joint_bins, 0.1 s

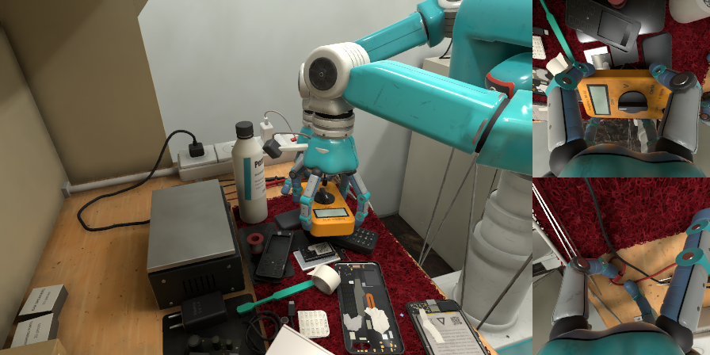R joints 68 30 -53 88 67 -94 124, 510 -86 2, 7 10 -99, 49 -87 -5, 17, tips 0 -15 111, 96 0 108, 0 15 111, -97 0 108. L joints 83 26 -56 70 -110 101 2, 565 98 73, 8 7 -99, 59 -81 -1, 94, tips 0 55 122, 53 0 123, 0 -52 123, -50 0 123. Torso joints 314. Camera 752 512 411, -18 -83 -52, -96 26 -7

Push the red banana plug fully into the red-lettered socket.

128 128 128 128 128 128 128 31 128 130 128 128 128 128 128 127 128 128 128 128 128 128 128 128 128 128 128 161 128 128 128 128 128 128 128 128 128 128 128 128 128
